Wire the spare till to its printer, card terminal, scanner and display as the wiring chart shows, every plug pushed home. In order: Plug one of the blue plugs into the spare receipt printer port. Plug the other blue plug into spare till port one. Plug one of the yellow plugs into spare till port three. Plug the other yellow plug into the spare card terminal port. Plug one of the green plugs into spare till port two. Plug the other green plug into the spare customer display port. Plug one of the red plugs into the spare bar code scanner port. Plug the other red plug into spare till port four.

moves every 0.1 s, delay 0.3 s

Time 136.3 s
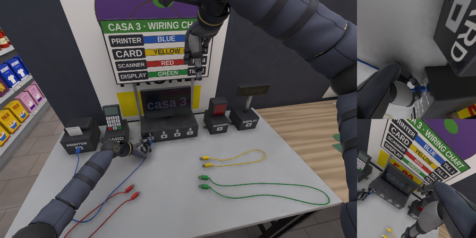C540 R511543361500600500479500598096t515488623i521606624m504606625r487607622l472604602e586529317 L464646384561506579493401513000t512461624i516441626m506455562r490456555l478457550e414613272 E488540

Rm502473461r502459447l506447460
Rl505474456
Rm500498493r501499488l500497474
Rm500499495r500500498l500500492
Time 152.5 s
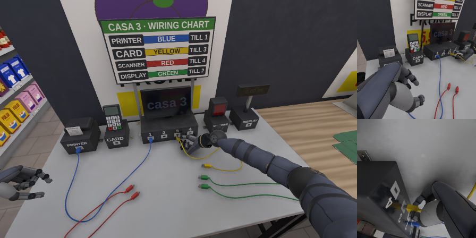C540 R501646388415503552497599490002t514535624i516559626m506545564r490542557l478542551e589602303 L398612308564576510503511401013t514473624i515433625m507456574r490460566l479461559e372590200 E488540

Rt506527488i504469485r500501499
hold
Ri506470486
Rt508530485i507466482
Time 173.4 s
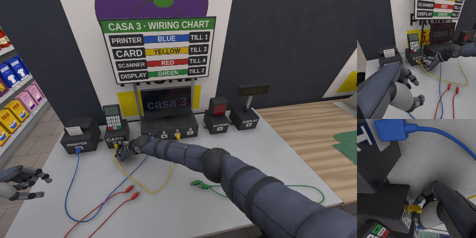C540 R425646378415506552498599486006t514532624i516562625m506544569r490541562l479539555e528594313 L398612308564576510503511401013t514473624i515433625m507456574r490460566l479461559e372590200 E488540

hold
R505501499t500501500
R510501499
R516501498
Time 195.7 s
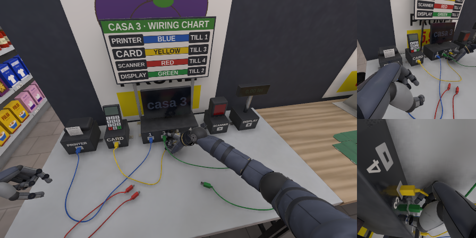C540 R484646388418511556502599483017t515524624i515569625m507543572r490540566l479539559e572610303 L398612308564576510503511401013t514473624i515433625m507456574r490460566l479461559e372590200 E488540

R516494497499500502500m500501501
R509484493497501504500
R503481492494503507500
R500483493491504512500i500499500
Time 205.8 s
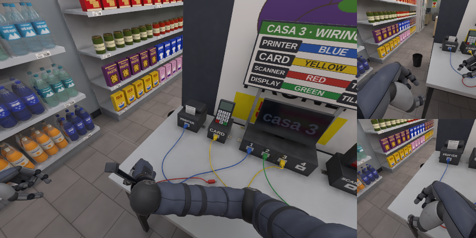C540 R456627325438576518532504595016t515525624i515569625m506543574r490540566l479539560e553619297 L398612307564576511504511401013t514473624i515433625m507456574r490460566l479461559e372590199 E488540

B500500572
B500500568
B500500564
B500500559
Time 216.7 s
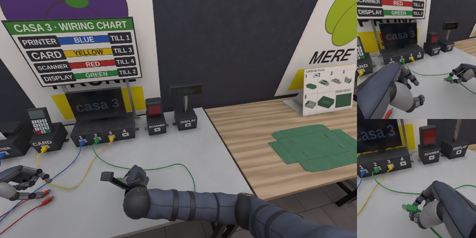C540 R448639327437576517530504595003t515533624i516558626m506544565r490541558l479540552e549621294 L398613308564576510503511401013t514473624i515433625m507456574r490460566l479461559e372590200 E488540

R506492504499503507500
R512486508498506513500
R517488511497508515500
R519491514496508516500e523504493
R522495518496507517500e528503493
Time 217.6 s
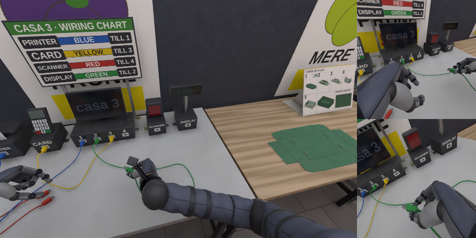C540 R458632335419554523540521589003t515533624i516558626m506545563r490542557l478541552e565624289 L398613308564576510503511401013t514473624i515433625m507456574r490460566l479461559e372590200 E488540

R533501529491505516500e532493494
R534503530490504515500e530491497
R534504531489504514500e528488500
R534504531488504513500e526486503
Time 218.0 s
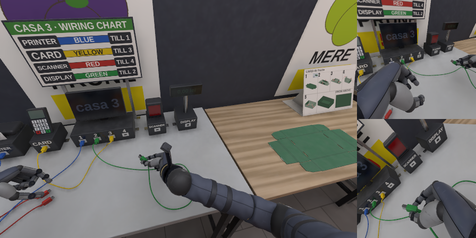C540 R471631347410535526539541582003t515533624i516558626m506545563r490542557l478541552e579622286 L398612308564576510503511401013t514473624i515433625m507456574r490460566l479461559e372590200 E488540

R533504531488504513500e523484505
R532505531487504512500
R531506530486504511500
R529507529485504510500
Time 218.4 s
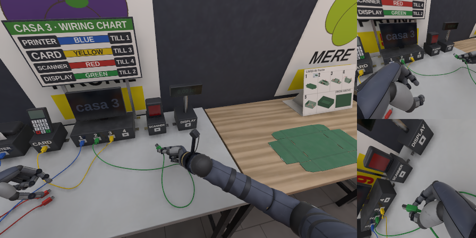C540 R486632361406519527533562571003t515533624i516558626m506545563r490542557l478541552e590616287 L398612308564576510503511401013t514473624i515433625m507456574r490460566l479461559e372590200 E488540

R527507527485504510500
R525507526485504509500
R524507525484504508500
R521507524484504508500
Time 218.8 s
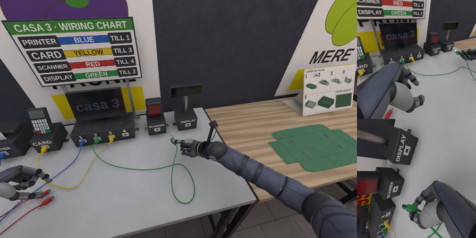C540 R499634374405509530524581553003t515533624i516558626m506545563r490542557l478541552e596608291 L398612308564576510503511401013t514473624i515433625m507456574r490460566l479461559e372590200 E488540

R519508522484505508500
R516508520484505507500e493495511
R515507519484505507500
R512508518483506507500
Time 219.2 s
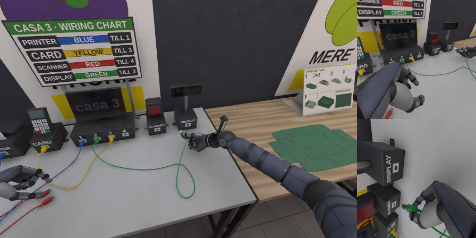C540 R510637385406504535515594531003t515533624i516558626m506545563r490542557l478541552e596604296 L398612308564576510503511401013t514473624i515433625m507456574r490460566l479461559e372590200 E488540

R510509517484506506500t501508498i501492497r500501499
R508507515486505505500t501507498
R505507512489505504500
R503509512494503502500i501493498
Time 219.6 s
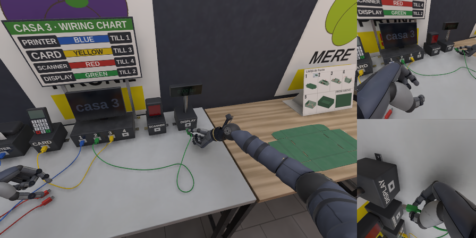C540 R516641394409503542506600505003t515533624i516558626m506545563r490542557l478541552e591603301 L398612308564576510503511401013t514473624i515433625m507456574r490460566l479461559e372590200 E488540

R502510512
R501506508
hold
hold
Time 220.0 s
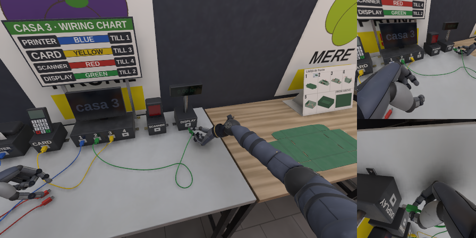C540 R518645400411505546501600492003t515533624i516558625m506545563r490543556l478541551e585603305 L398612308564576510503511401013t514473624i515433625m507456574r490460566l479461559e372590200 E488540

hold
hold
R499502505500501500500
R498503510
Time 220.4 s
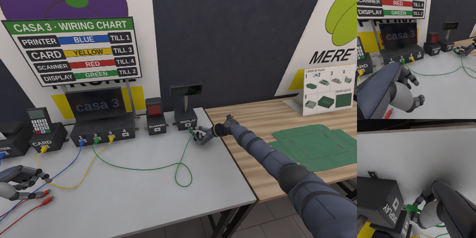C540 R518645401411505546501600492003t515533624i516558626m506545563r490543556l478541551e584603305 L398612308564576510503511401013t514473624i515433625m507456574r490460566l479461559e372590200 E488540

R498502509501501499500
R499501506
R499500503
hold
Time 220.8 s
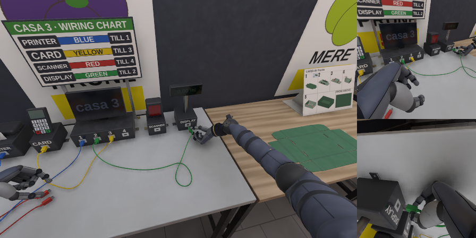C540 R518646404412505547501600492003t515533624i516558626m506545563r490543556l478541551e581602307 L398612308564576510503511401013t514473624i515433625m507456574r490460566l479461559e372590200 E488540

hold
R500499501
R500499502
R500499502
R500500503
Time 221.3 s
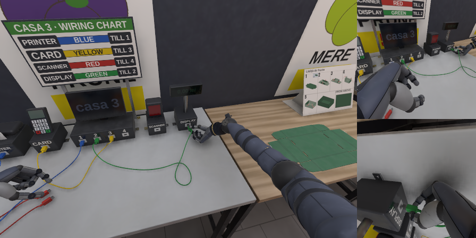C540 R518647405412505547502600493003t515533624i516558626m506545563r490543556l478541551e579602308 L398612308564576510503511401013t514473624i515433625m507456574r490460566l479461559e372590200 E488540

R499500503
R499499503
R499499503
Rt502508498i501491497
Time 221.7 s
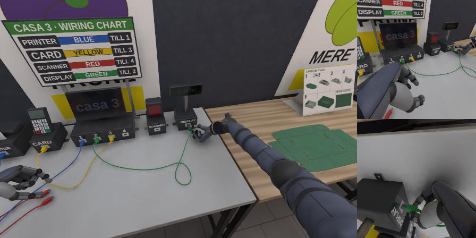C540 R518646406412505547502600493003t515533624i516558626m506545563r490543556l478541551e578601309 L398612308564576510503511401013t514473624i515433625m507456574r490460566l479461559e372590200 E488540

Rt503510497i502489496
Rt503512497i502487496
Rt503514496i502485495
R500499504t504516495i503483494m500500499
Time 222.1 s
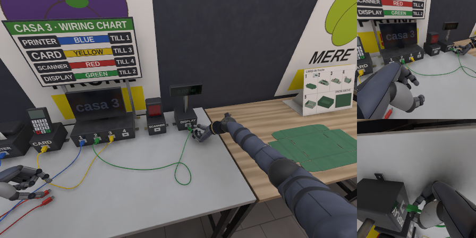C540 R517646407412505547502600492003t515534624i516558626m506545563r490543556l478541551e577601309 L398612308564576510503511401013t514473624i515433625m507456574r490460566l479461559e372590200 E488540

R500498505i503483493
R499498505t504515495
hold
hold
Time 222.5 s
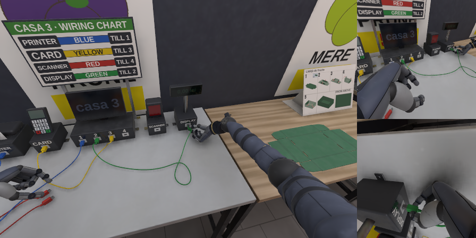C540 R517647407412506547502600492002t514535624i516558626m506545563r490543556l478541551e577601310 L398612308564576510503511401013t514473624i515433625m507456574r490460566l479461559e372590201 E488540

hold
R502498500
R502499495
R501500496500498500500
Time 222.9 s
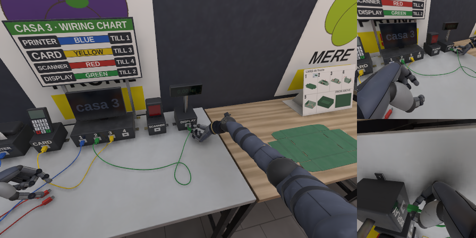C540 R517647407412506547502600492002t514535624i516558626m506545563r490543556l478541551e576601310 L398612308564576510503511401013t514473624i515433625m507456574r490460566l479461559e372590201 E488540

R500501499500495501500t503510497i502488496r500501499l500501499
R500500501500495501500t502505499i501493498
R499500501500497501500
Rm500500501l500499501
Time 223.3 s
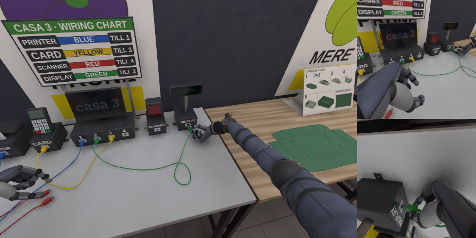C540 R517646406411505545502600493002t516534624i516558625m506545563r490543556l478541551e577601309 L398612308564576510503511401013t514473624i515433625m507456574r490460566l479461559e372590200 E488540

Rr500500501
hold
hold
R501500499502501498500
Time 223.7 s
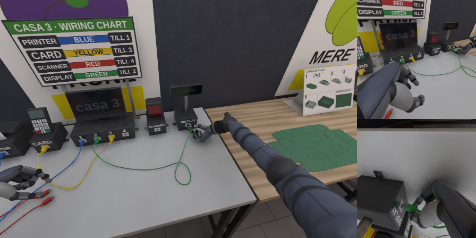C540 R517646406409504542501600493003t517533624i516558626m506545563r490543556l478541551e576600310 L398612308564576510503511401013t514473624i515433625m507456574r490460566l479461559e372590200 E488540

R501500498505502497500
R501500498506502497500t500507498l501500500
R500499498506502498500
R500500498505502498500
R500500499503501499500
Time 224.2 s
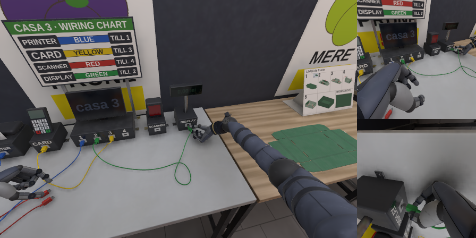C540 R518647405410505544504600497003t517533624i516558626m506545563r490543557l478541552e579602308 L398612308564576510503511401013t514473624i515433625m507456574r490460566l479461559e372590200 E488540

hold
hold
R499500501
R498500501
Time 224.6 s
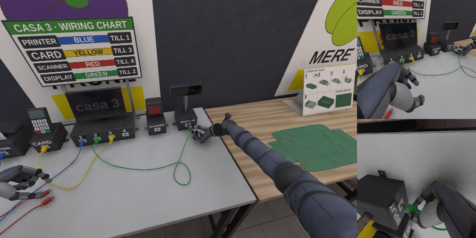C540 R518646405411504546507600503003t516533624i516558626m506545563r490543557l478541552e581603306 L398612308564576510503511401013t514473624i515433625m507456574r490460566l479461559e372590200 E488540

R498499502
R499500503
R499500504
R499500504
